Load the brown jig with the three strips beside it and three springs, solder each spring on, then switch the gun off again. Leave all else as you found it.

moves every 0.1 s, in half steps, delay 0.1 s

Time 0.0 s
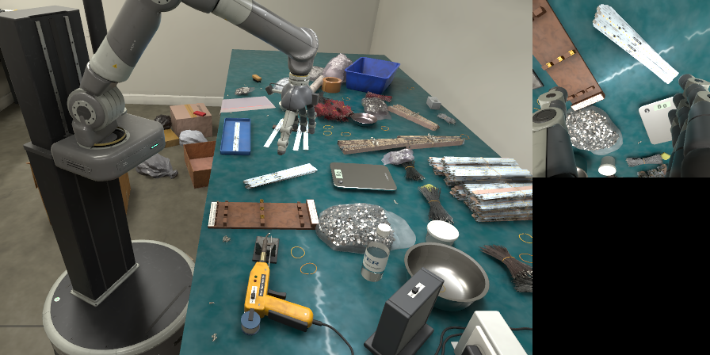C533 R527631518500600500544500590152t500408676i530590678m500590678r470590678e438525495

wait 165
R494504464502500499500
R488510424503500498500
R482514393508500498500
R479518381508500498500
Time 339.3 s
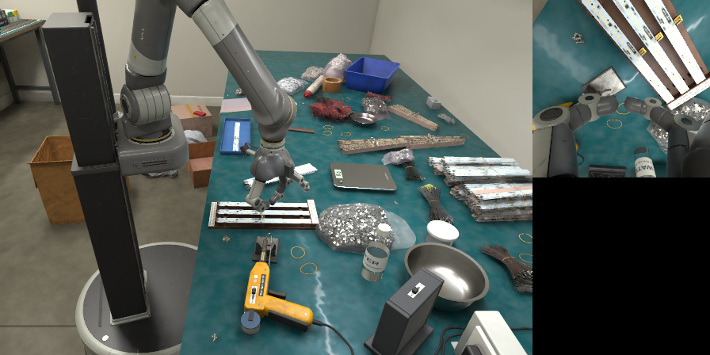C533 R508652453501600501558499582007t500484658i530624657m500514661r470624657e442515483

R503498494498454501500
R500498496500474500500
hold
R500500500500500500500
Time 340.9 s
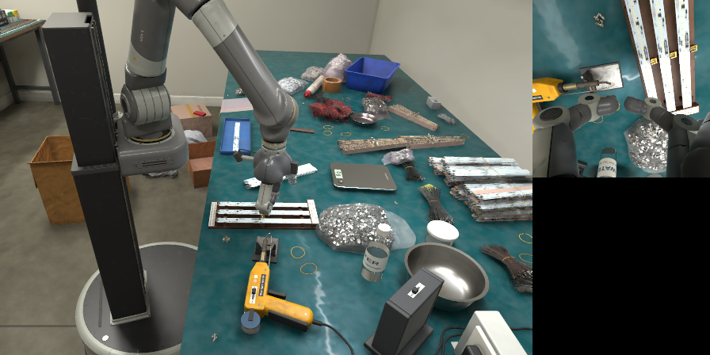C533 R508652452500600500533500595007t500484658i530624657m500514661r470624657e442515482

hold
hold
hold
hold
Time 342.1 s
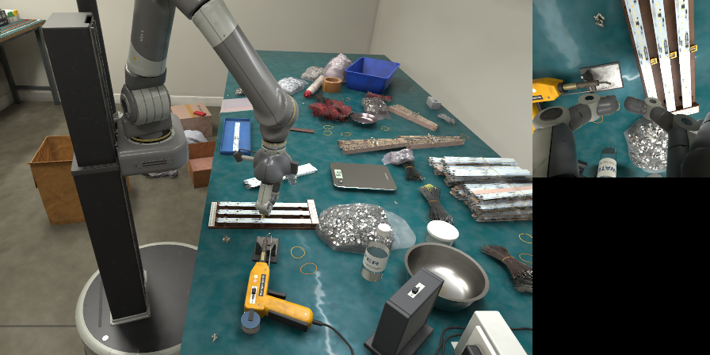C533 R508652452500600500533500595007t500484658i530624657m500514661r470624657e442515482

hold
hold
hold
hold
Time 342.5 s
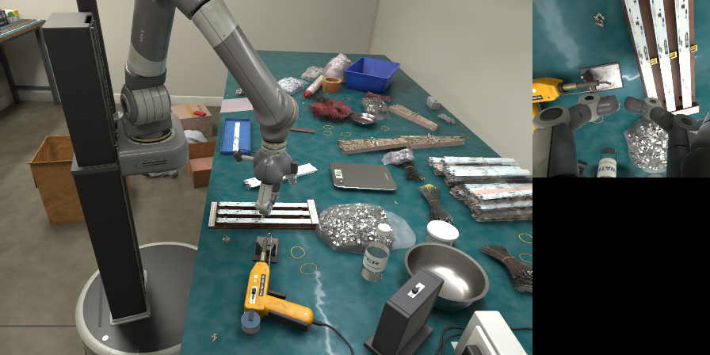C533 R508652452500600500533500595007t500484658i530624657m500514661r470624657e442515482

hold
hold
hold
hold
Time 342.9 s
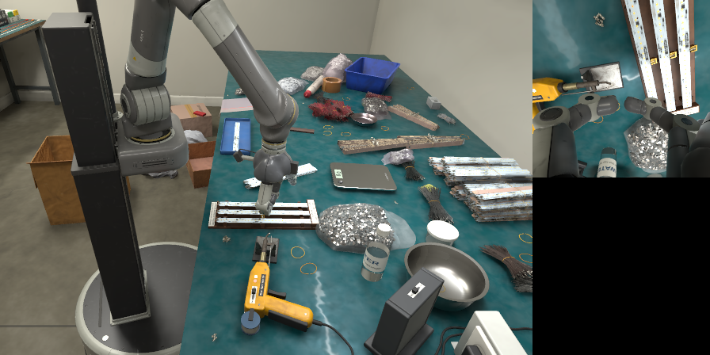C533 R508652452500600500533500595007t500484658i530624657m500514661r470624657e442515482

hold
hold
hold
hold
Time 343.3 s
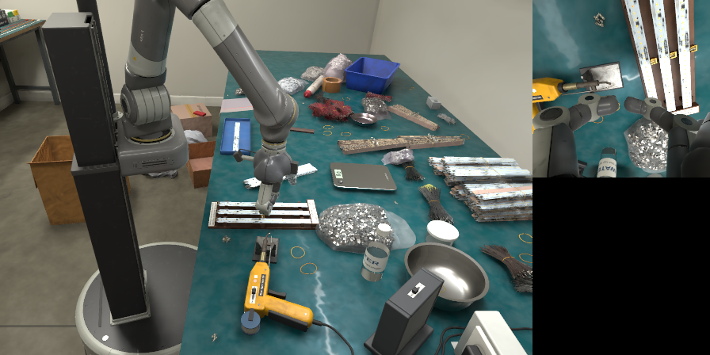C533 R508652452500600500533500595007t500484658i530624657m500514661r470624657e442515482

hold
hold
hold
hold
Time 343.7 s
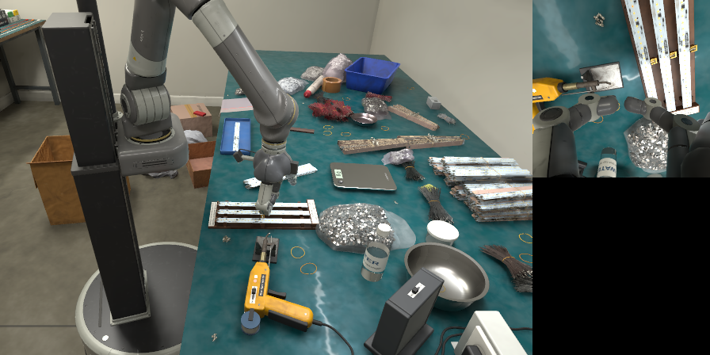C533 R508652452500600500533500595007t500484658i530624657m500514661r470624657e442515482

hold
hold
hold
hold
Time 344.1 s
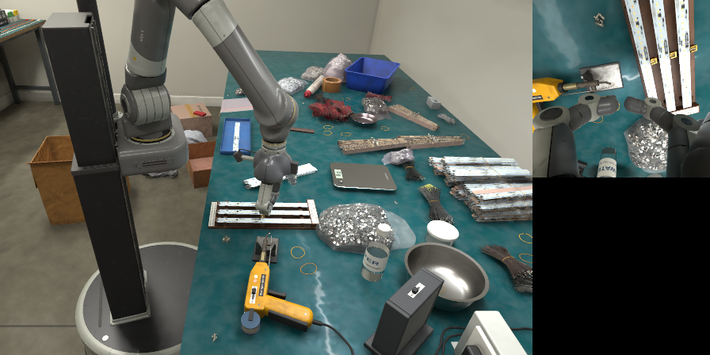C533 R508652452500600500533500595007t500484658i530624657m500514661r470624657e442515482

hold
hold
hold
hold
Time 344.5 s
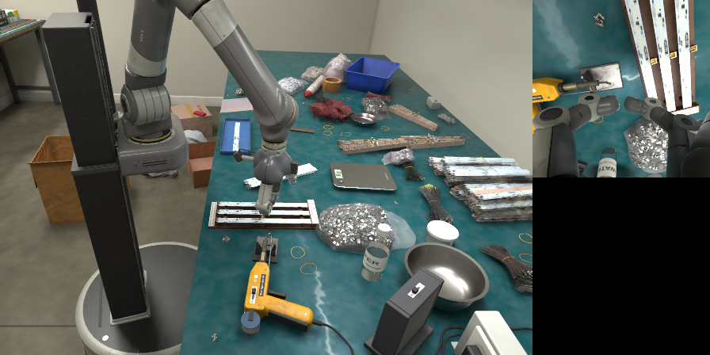C533 R508652452500600500533500595007t500484658i530624657m500514661r470624657e442515482

hold
hold
hold
hold
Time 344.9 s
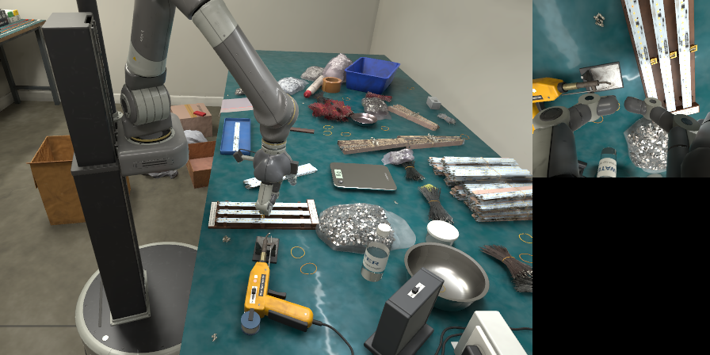C533 R508652452500600500533500595007t500484658i530624657m500514661r470624657e442515482

hold
hold
hold
hold
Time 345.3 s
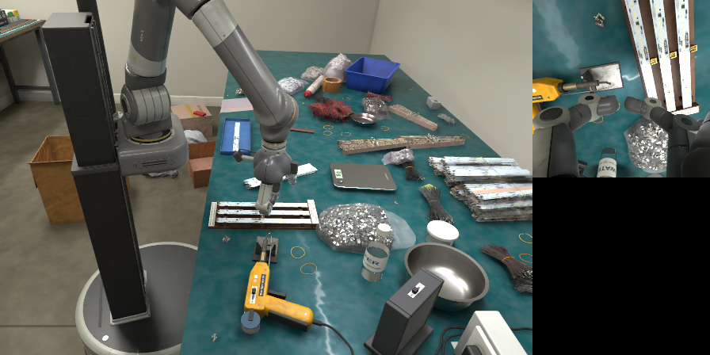C533 R508652452500600500533500595007t500484658i530624657m500514661r470624657e442515482

hold
hold
hold
hold
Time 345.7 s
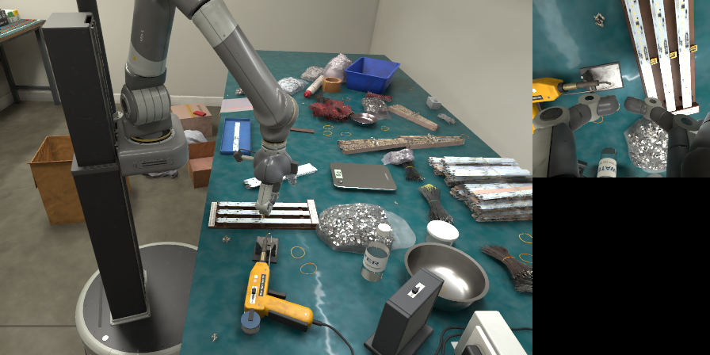C533 R508652452500600500533500595007t500484658i530624657m500514661r470624657e442515482

hold
hold
hold
hold
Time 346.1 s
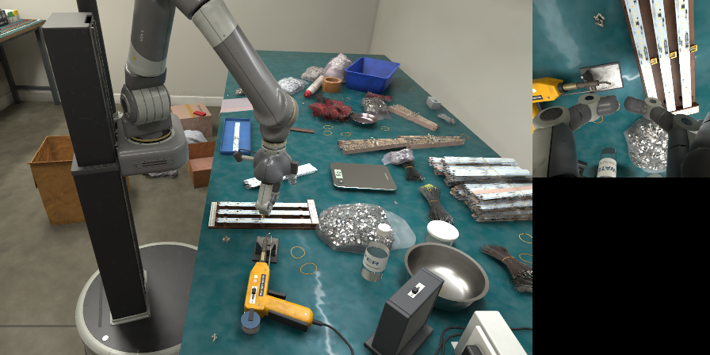C533 R508652452500600500533500595007t500484658i530624657m500514661r470624657e442515482

hold
hold
hold
hold
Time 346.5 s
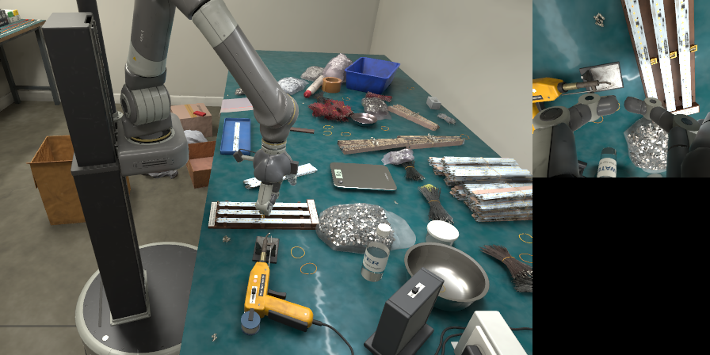C533 R508652452500600500533500595007t500484658i530624657m500514661r470624657e442515482

hold
hold
hold
hold
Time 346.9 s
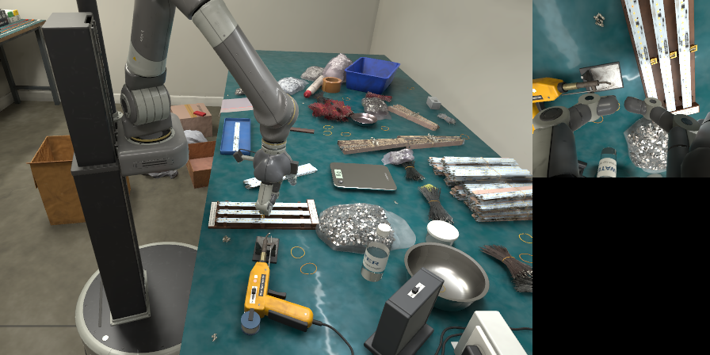C533 R508652452500600500533500595007t500484658i530624657m500514661r470624657e442515482

hold
hold
hold
hold
